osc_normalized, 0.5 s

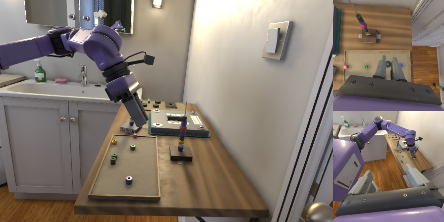R 365 -85 1278, -6 86 -50, 95 21 25, 94. L 599 337 1014, 49 12 -86, 23 -97 0, 18. Camera 820 -150 1216, -29 91 -31, 94 33 9

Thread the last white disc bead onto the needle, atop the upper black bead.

[0.000, 0.000, 0.000, 0.000, 0.000, 0.000, -1.00, 0.346, 0.487, 0.274, 0.001, -0.004, 0.101, 0.73]
